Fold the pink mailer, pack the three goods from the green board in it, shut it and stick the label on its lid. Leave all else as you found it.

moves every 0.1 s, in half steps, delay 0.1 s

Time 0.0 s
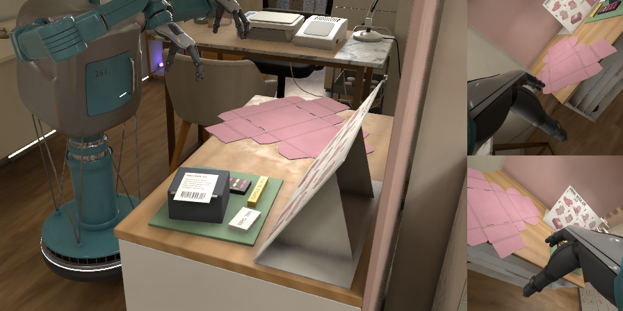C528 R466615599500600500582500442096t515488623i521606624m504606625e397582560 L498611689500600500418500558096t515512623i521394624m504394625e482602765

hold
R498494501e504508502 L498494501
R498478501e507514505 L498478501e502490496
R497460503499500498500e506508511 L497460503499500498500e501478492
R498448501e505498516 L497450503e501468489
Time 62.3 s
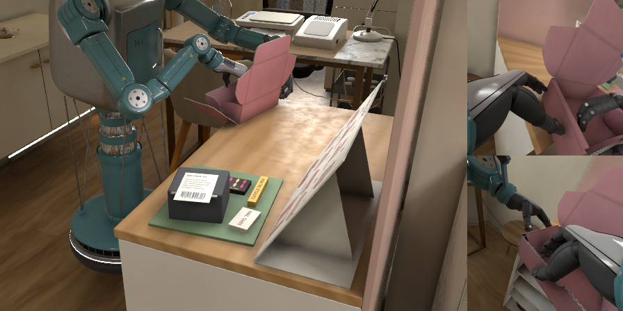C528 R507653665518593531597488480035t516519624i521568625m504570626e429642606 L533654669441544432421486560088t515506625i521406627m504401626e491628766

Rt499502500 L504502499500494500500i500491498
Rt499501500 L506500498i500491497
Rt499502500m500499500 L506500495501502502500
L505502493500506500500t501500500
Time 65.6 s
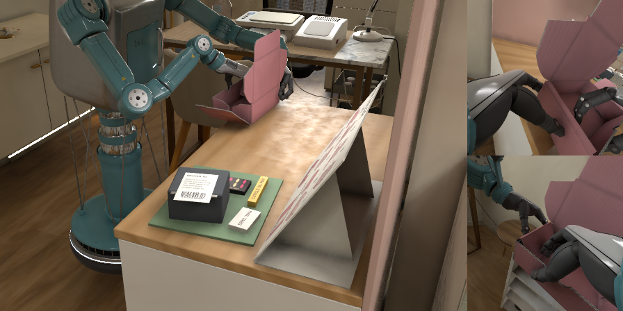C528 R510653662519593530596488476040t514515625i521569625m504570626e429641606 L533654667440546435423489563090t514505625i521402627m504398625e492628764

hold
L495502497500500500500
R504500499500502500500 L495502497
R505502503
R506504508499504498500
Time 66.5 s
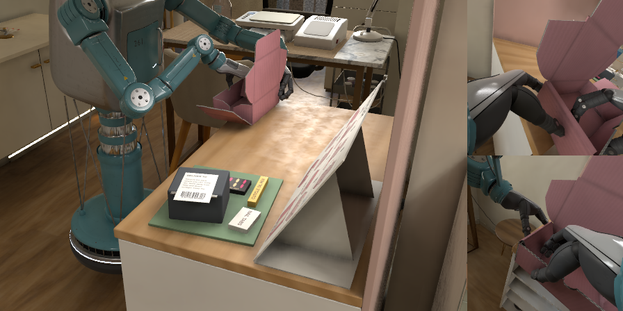C528 R510655664520594528595488473040t514515625i521569625m504570626e430642609 L532654667440545434423489563090t514505625i521403627m504398625e491628765

R504506512498504501500
R504506512497504500500
R505504509
R504502505500502500500
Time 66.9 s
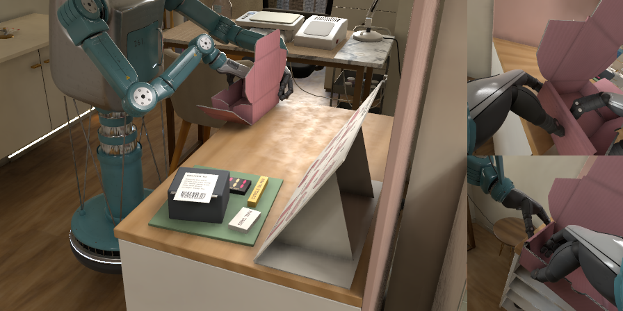C528 R511656666520594526595488470040t514515625i521570625m504570626e431642612 L532654667440545434423489563090t514505625i521403627m504398625e491628765

hold
hold
R500502500497504505500
R498506501490508510500
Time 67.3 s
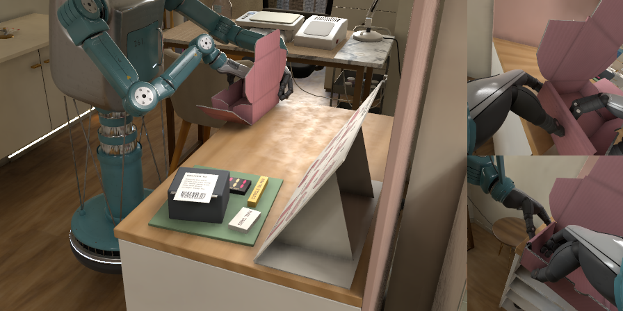C528 R511656667520594526594488469039t514516625i521570625m504570626e431642612 L532654667440545434423489563090t514505625i521403627m504398625e491628765

R497508503490510513500
R496510501490510513500
R496514498
R497518497 Lt501497501i500500499m500501500
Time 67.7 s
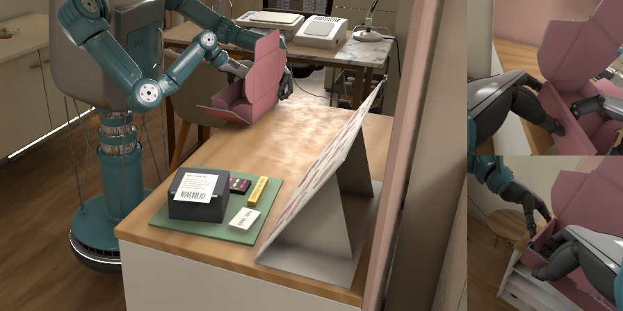C528 R510657666514597519593494464037t515518625i521570625m504570626e435641616 L532654667440545434423489563089t514505625i521404627m504398625e491628765

R499518496 Lt501497501i500500499
R500514500 Li500500499
R500512500
R500516500
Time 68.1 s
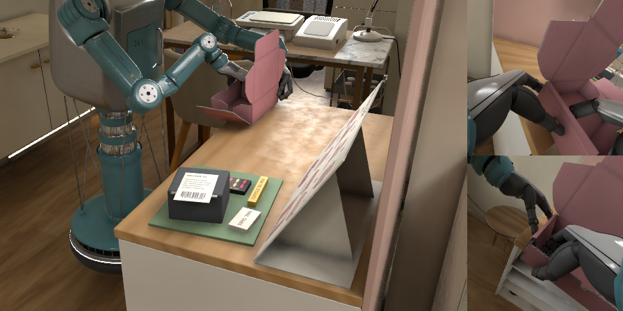C528 R510660666513597518593494463036t515519625i521569625m504570625e434642616 L532654667440545434423489563087t514504625i521405627m504399625e491628765

R500516500500500503500
hold
hold
L506502498500498500500
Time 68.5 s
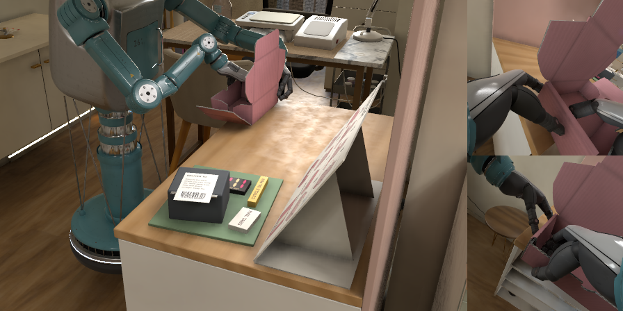C528 R510660666514598517593493463036t515519625i521569625m504569624e434642616 L532654667440545434423489563087t514504625i521405627m504399625e491628765

L514500499500496500500
L518498500500494500500i500499499
L520498502500494500500i500498499
L517496512500492500500t500499500
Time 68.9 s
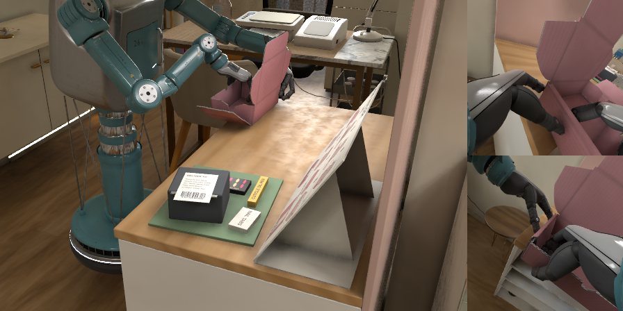C528 R510660666514598517593493463035t515519625i521569625m504569624e434642617 L535654667442545432421489560084t515502626i521408628m504399625e492628764

L515494519500488500500t500498500i500497498
L513494523500486500500t500506499i501490498
L508496516t500501499i501493498m500506500
Lt500494499i501500498m500511500
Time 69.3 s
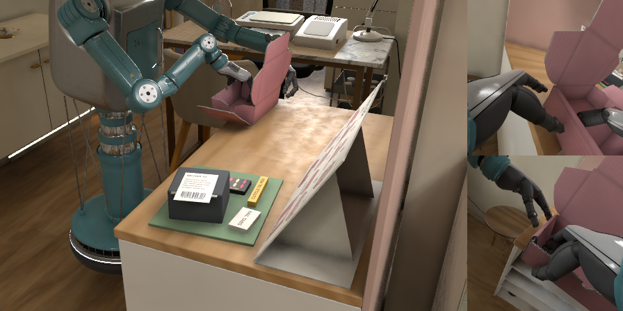C528 R510660666514598517593493463035t515519625i521569625m504569624e434642616 L537653670447545428417489555084t515502626i521407628m504399625e491627767

Li500504498m500512500
R502500499500500500500 Lt500492499i500504498m500512500
Lt500492499i500506499m500512500
Lt500490500i500511500m500512500
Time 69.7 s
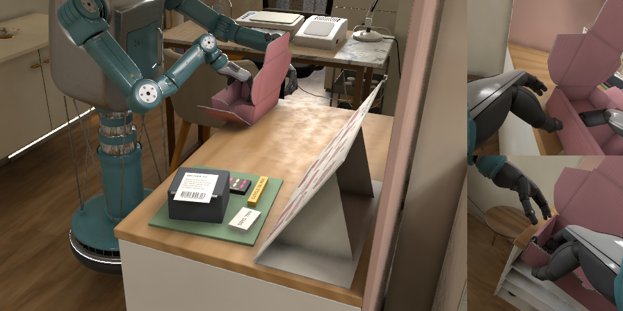C528 R510660666514598517593493463035t516520625i521570625m504570625e434642616 L538653671448545428416489554068t515495625i521409625m504414625e491627768

Lt500489500i500512500m500512500
Lt500489500i500511500m500505500
Lt500500499i500503500m500501500
R498508501501500502500 L501500502500498500500t500495499i500504499m500504499
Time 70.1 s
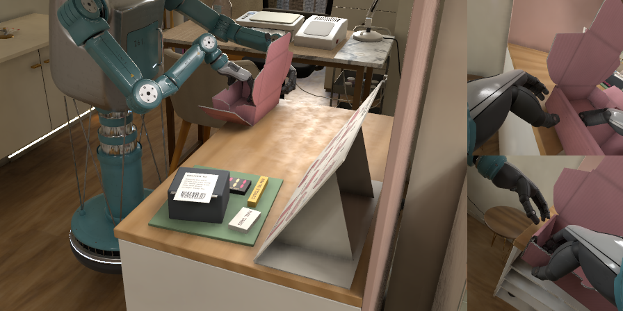C528 R510660666514598517593493463035t516520625i521570625m504570625e434642616 L538653671448545428416489554043t515482624i521423626m504426625e491627768

R498516501501500504500 L504498507500496500500t500499500i500504500m500502500
R497520500502500506500 L494490515505494503500t500497500i500504500m500502500
L473474524519494510500i500501500
L459464526526500507500t500492499i500505499m500503499
